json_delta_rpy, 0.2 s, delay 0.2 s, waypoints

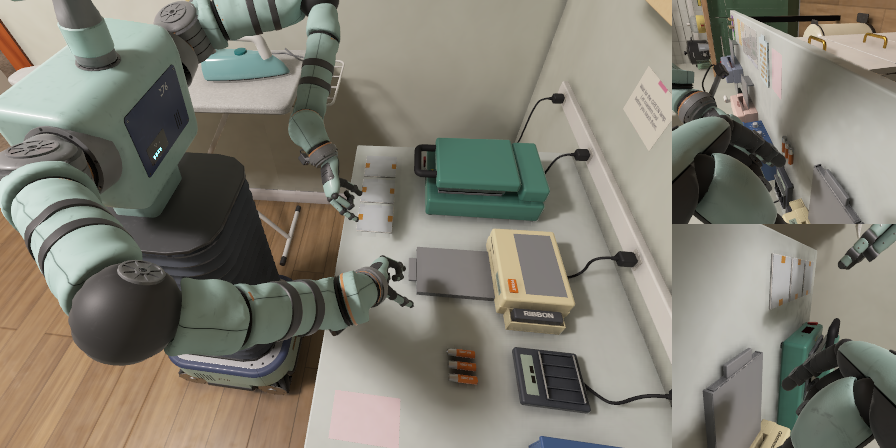R 585 -166 100, 70 14 -70, -20 98 -1, 45, tips 13 0 105, 13 78 105, 6 37 63. L 472 14 121, 70 0 -71, -1 100 0, 44, tips 13 0 105, 13 -78 105, 5 -37 63. Camera 552 -537 719, -15 63 -76, 99 15 -7

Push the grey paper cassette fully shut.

{"right": {"position": {"x": -49.8, "y": -31.7, "z": 22.0}, "rotation": {"roll": 0.2, "pitch": 0.2, "yaw": -0.7}, "grip": 0.54, "thumb": {"thumb_x": 0.1, "thumb_y": 0.5, "thumb_z": -0.1}, "index": {"index_x": -0.1, "index_y": 0.2, "index_z": 0.0}, "middle": {"middle_x": 0.0, "middle_y": 0.0, "middle_z": -0.8}}, "left": {"position": {"x": -5.5, "y": 4.1, "z": 3.8}, "rotation": {"roll": 0.1, "pitch": 0.2, "yaw": 0.1}, "grip": 0.54, "thumb": {"thumb_x": 0.0, "thumb_y": -1.1, "thumb_z": -0.1}, "index": {"index_x": -0.2, "index_y": 0.4, "index_z": -0.1}, "middle": {"middle_x": 0.0, "middle_y": 0.0, "middle_z": -0.4}}}
